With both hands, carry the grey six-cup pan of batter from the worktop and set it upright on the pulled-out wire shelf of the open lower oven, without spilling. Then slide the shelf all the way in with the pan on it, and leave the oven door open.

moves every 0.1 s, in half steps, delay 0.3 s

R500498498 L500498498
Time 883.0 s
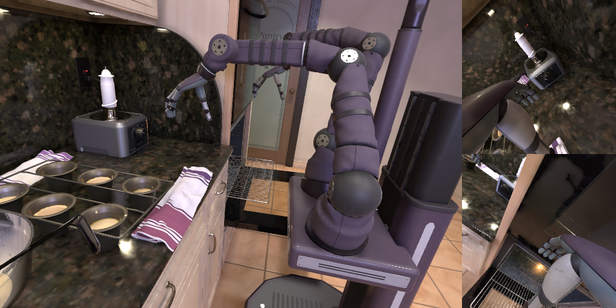C522 R553548564500600500402500520114t515476637i521609641m504609641r487610636l472611618e626490484 L471555464500600500598500479114t515524637i521391641m504391641r487390636l472389618e584505435

hold
Li501500500r500512501l500503502
Li502500500m501500500r501549491l498528508
Li502500500m502500500r502571464l501567494
Li502500500r504560438l505576460
Lr503529451l507546439
Lr502506476l504512454
Lr500501492l502498483
Rt500501500i500499500m500499500r500499500l500499500 Lt500499500i500501500m500501500r500499493l501499494
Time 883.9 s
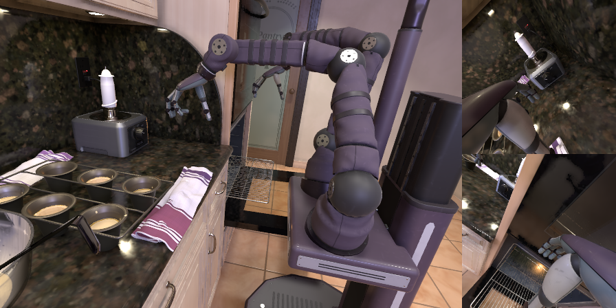C522 R553548564500600500402500520114t515476637i521609641m504609641r487610636l472611618e626490484 L471555464500600500598500479114t515525637i523391641m506391641r490462600l473457611e584505435

R503498486502498500500t500504502i500495500m500495500r500495500l500496502 L502500492t500489502i500512500m500512500r500499495
R502498472502494500500 L501500486t500487502l500499497
R502500437503484503500t500504502i500495500m500495500r500495500l500497502 L500498471500500502500t500485502i500511500m500512500
R500504402505474503500t500507502i500500501m500501500 L500496457i500511500m500512500
R497506372507466504500t500511503i500497501m500499500 L498498444499500504500i500512500m500512500
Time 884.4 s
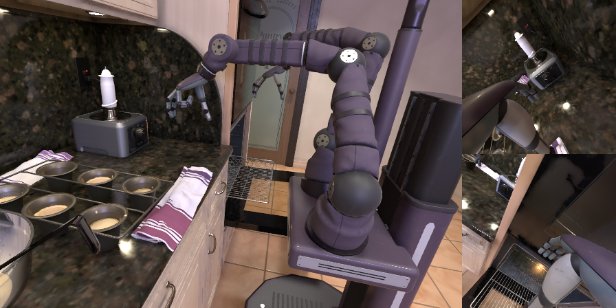C522 R553548563500600500402500520114t515477638i521607641m504608641r487608636l472609619e626490483 L471555464500600500598500479114t515523638i524394641m506394641r491468570l478469563e584505435

R491506360508462502500t500499500i500499500m500499500 L499500440i500512500m500512500
R485508359506460499500e554524453 L498500438499502504500t500496498i500512500m500512500
R478510362504460499500e545522465 L497500440499502504500t500491499i500512500m500512500
R472510362502458498500e539520480 L498500438t500489500i500512500m500512500
R466510363500458500500e533518497 L498500438499500504500t500489500i500513500m500512500
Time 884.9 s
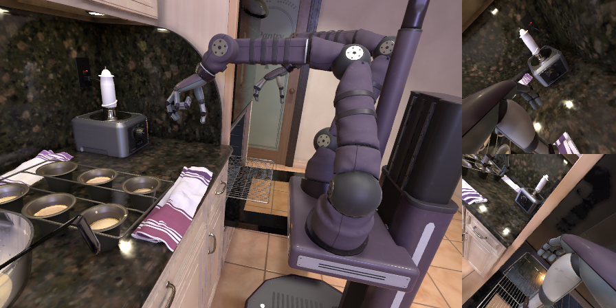C522 R552550540498600505400498498103t515485641i521602641m504604641r488604636l472606621e639494471 L471555454498600499598502479076t515507640i524416641m506416641r491468570l478468563e586502430

R461508366498458500500e524512512 L498500438499500504500t500490500i500506500m500506500
R454508368498458500500e511506523 L496500437499500504500t500491500i500506500m500505500
R445508372498458500500e496498534 L496502436499500504500t500492500m500503500
R438510375498458500500e481490545 L496504436499500504500t500492500
R432510378496458501500e467482554 L498504438499500504500t500502500i500502500
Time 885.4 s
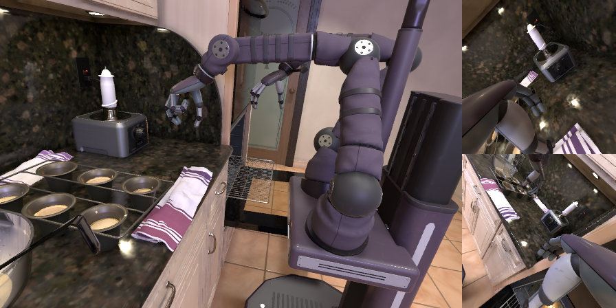C522 R545552514497600506404499471106t515481640i521603641m504603641r488604636l472606621e645497469 L470555442496600499598504478045t515492640i524433641m506433641r491468570l478468563e587499425

R427508381495458503500e454478559 L498502438t500492498i499506498m500506498r500500498l500500499
R422508386495460505500e437474561 L498504438499500504500t500496500i500500499m500501500r499500500l500500501
R414506390497462505500 L496504437t500488499i499504499m500504499r500500499l500500499
R409506395496464507500 L498506438499502504500t500501501i500497501m500498501r500500501l500500501
R404506400496466509500 L497506440t500501500m500498500
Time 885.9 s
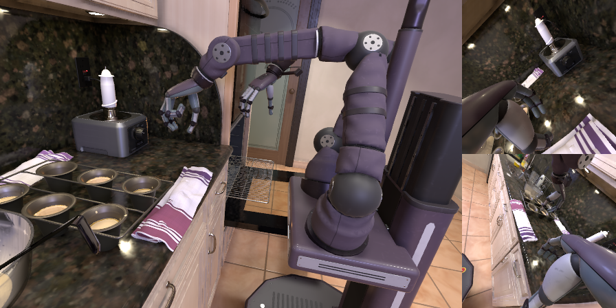C522 R530554485495600503420498440106t515481640i521603641m504603641r488604636l472606621e638494481 L469556428493600498597507478029t515482639i523439640m506438640r491468569l478468562e588495418

R401506403498468510500 L497506440
R396506406499470512500 L497506440498500502500
R393504410499472514500 L497506440497500503500
R391504413500474516500 L499508442
R390504417500476516500 L498508444499500504500
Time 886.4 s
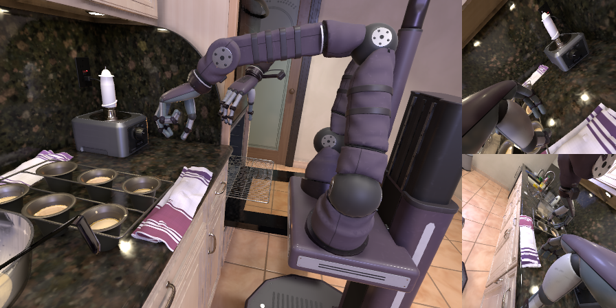C522 R510556463490600500439494421106t515481640i521603641m504603641r488604636l472606621e616489495 L468557415490600498597509477028t515480639i523437640m506437640r491468570l478468563e587492410

R387506419502478517500 L498508444
R384506422504480519500 L498510444500500502500
R384506424506482520500 L498510444500500502500
R384508426507484522500 L500510447
R383510428507486522500 L500512447500500502500
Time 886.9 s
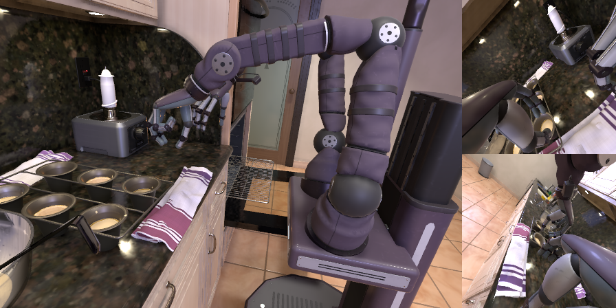C522 R486557445481598499456491411106t515481640i521603641m504603641r488604636l472606621e586493505 L467559402488599497597511477028t515480639i523437640m506436640r491468570l478468563e587489403

R383512430509486523500 L499512449
R380514431509488523500 L499514449500500502500
R380518433511490523500 L499516449
R380520433511492523500 L499516449500500502500
R379522435514492522500 L499516451
